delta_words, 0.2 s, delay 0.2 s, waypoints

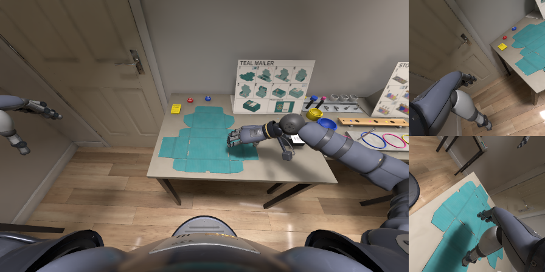R 172 520 344, -6 96 29, -100 -6 -1, 96, tips 15 -12 123, 21 106 124, 4 106 125, -13 107 122, -28 104 102. L -436 283 230, 0 100 0, 0 0 -100, 96, tips 15 12 123, 21 -106 124, 4 -106 125, -13 -107 122, -28 -104 102. Base. Head 0 53. Camera 606, 0 80 60, 100 0 0

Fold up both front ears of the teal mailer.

R right 10 near 40 tipnear 13 cw 1 tipleft 3t500500500r500500500 L down 1 near 1 B500500500 E501500
